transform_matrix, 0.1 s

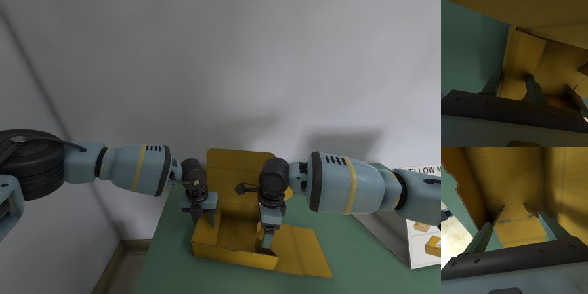R 498 -93 87, 0 0 -100, 100 -3 0, 93. L 514 101 60, -1 -12 -99, -4 -99 12, 47. Base. Camera 190 10 528, 88 10 -46, 11 -99 0
right matrix: 0.025 1.000 0.000 0.498 1.000 -0.025 -0.001 -0.093 -0.001 0.000 -1.000 0.087; gripper: 0.093
left matrix: 0.999 -0.043 -0.009 0.514 -0.044 -0.992 -0.121 0.101 -0.003 0.121 -0.993 0.060; gripper: 0.047
base: 0.000 0.000 0.000

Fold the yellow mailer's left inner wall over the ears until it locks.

right matrix: 0.024 1.000 -0.004 0.497 1.000 -0.024 -0.007 -0.096 -0.007 -0.004 -1.000 0.071; gripper: 0.094
left matrix: 0.999 -0.045 -0.006 0.515 -0.045 -0.999 -0.010 0.104 -0.006 0.011 -1.000 0.039; gripper: 0.041
